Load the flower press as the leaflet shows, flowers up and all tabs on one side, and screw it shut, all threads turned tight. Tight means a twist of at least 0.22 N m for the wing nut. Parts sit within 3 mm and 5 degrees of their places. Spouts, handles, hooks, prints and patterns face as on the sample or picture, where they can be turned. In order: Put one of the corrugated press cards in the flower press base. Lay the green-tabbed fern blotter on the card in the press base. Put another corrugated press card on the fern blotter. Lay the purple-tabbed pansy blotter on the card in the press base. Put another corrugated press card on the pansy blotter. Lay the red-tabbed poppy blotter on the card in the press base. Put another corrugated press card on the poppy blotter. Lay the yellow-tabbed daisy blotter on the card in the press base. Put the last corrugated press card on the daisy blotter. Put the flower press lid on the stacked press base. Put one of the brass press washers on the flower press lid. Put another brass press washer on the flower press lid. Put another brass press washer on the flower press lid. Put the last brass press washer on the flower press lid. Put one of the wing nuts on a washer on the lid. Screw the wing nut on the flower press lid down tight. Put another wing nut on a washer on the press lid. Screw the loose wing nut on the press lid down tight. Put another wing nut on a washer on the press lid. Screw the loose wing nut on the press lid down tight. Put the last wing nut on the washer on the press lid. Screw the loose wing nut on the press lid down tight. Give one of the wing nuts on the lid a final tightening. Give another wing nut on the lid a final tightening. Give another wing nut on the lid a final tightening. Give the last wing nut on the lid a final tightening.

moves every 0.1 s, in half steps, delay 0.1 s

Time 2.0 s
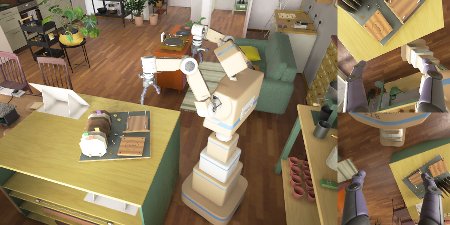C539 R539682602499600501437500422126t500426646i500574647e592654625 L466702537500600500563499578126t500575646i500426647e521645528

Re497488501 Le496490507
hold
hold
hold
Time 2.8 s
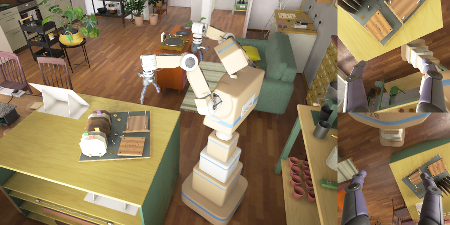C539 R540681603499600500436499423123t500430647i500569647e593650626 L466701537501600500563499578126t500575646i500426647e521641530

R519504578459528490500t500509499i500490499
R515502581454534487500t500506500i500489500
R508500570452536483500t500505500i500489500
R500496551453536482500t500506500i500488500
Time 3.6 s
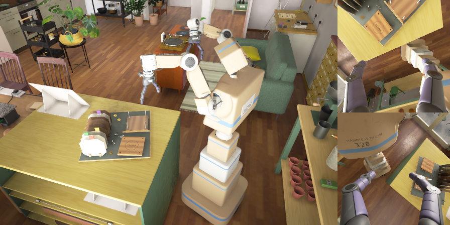C539 R540680624504580440406482470076t500450646i500543647e597659661 L466701537500600500563499578126t500575646i500426647e521641530

R477490519454534475500t500508500i500488500
R472490521455534474500t500508500i500488500
R469490521454534471500t500508500i500488500
R467492525454534468500t500511500i500487500
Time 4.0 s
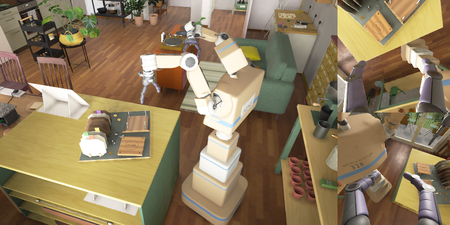C539 R534678628499556417400496498053t500460646i500529647e596669670 L466701537500600500563500578126t500575646i500426647e521641530

R466492526455532469500t500512500i500488500
R464492525458530469500t500512500i500494500
R462492526456530468500t500513500i500495500
R459494530456530465500t500513500
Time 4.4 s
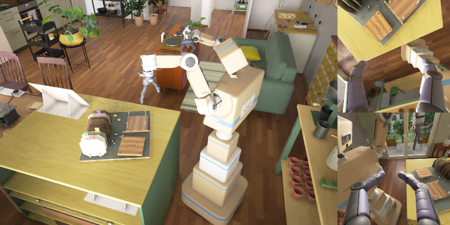C539 R525676633489528405404522518027t500474646i500517647e595679676 L466701537500600500563500578126t500575646i500426647e522641530

R459494530456530465500t500504498i500491497
R459496530456528465500t500500499i500499500
R458498531456528465500t500502500i500501500
R459502534456528465500
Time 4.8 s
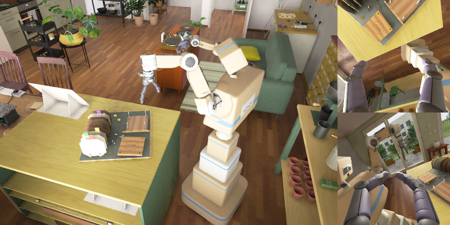C539 R515674639473503404418552524016t500480645i500512646e595689680 L466701537500600500563500578126t500575646i500426647e522641530

R459506534455528467500
R460510537453528466500
R462514538453526466500
R462518541453526466500
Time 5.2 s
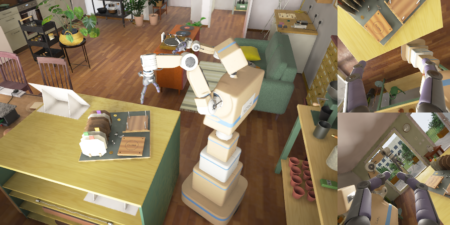C539 R505676647454482413439577517015t500484646i500515647e598699684 L466701537500600500563500578126t500575646i500426647e522641530

R461526542453526466500
R463532543451524464500e511562504
R466540547451524464500
R470548547452524467500
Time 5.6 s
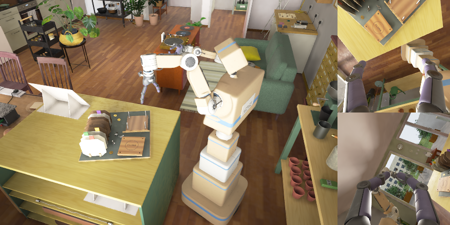C539 R497681657434470431462592496015t500484646i500515647e601710686 L466701537500600500563500578126t500575646i500426647e522641530

R473556549451524469500
R480562551450524471500
R487566550450526471500
R491574551447526471500
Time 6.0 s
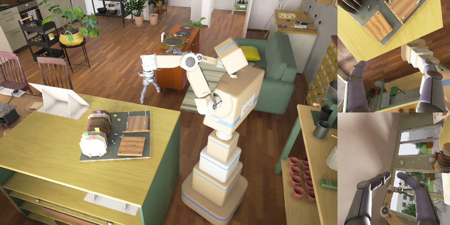C539 R490694668417467455480593468015t500484646i500515647e605723687 L466701537500600500563500578126t500575646i500426647e522641530

R494576550449526472500
R496582551449526472500
R499586553448528474500
R502586552448528474500
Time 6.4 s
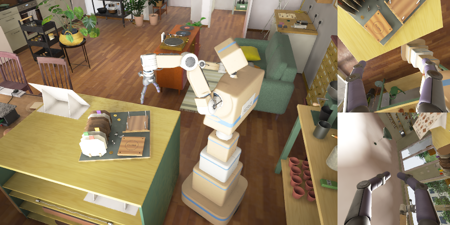C539 R488711679405474483489578439015t500484646i500515647e611735685 L466701537500600500563500578126t500575646i500426647e522641530

R504586549450526475500
R506580545453524477500
R506568538463522480500
R505546526473516487500
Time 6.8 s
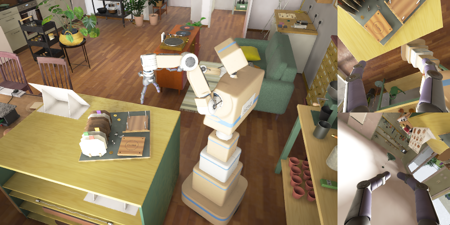C539 R489729690401488507488555417015t500484646i500515647e614744681 L466701537500600500563500578126t500575646i500426647e521641530

R503522511
R503504502497502498500
hold
hold
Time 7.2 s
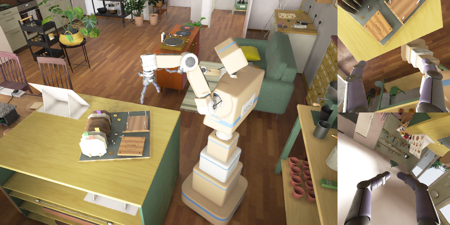C539 R489734693401494513486548413015t500484646i500515647e615746680 L466701537500600500563500578126t500575646i500426647e521641530

R501496498
hold
B501503503
B502511511
B503522522
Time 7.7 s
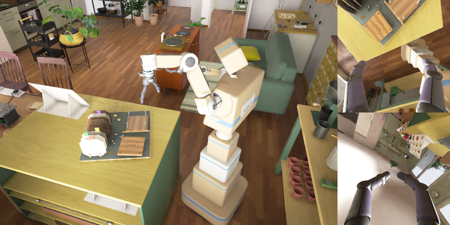C539 R488734693401494513486548414015t500484646i500515647e614746680 L466700537500600500563500578126t500575646i500426647e521641530

B505533534
R495496488 B506542543
B507551551
B507558558
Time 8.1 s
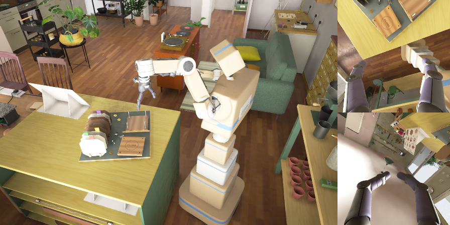C539 R468734674400494504494548413015t500484646i500515647e594746672 L460701516500600500555500583126t500575646i500426647e515641514

B508564565
B508568569
B508571571
B508572572
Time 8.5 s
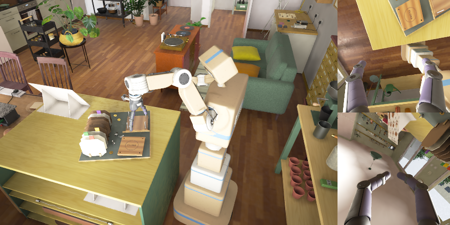C539 R434734631401494486509548413015t500484646i500515647e558746652 L453700474500600500540500592126t500575646i500426647e508641482

B508569570
B508566567
B508561562
B507556556
